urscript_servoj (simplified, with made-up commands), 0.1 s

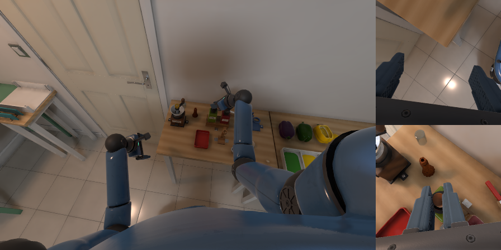R joints 19 20 89 29 -80 134, 651 -294 180, 56 32 -76, 50 -87 0, 17. L joints -4 -1 112 17 -92 97, 488 125 133, 30 -31 -90, -95 -4 -30, 94. Torso joints 800. Base. Camera 100 -15 864, 54 -12 -83, -21 -98 0
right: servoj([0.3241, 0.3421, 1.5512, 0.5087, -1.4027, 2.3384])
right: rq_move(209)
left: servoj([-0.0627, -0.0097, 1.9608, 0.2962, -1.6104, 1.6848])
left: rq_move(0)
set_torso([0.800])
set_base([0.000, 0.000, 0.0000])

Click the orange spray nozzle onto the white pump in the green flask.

right: servoj([0.3241, 0.3413, 1.5412, 0.5096, -1.3936, 2.3333])
right: rq_move(103)
left: servoj([-0.0629, -0.0097, 1.9601, 0.2960, -1.6095, 1.6848])
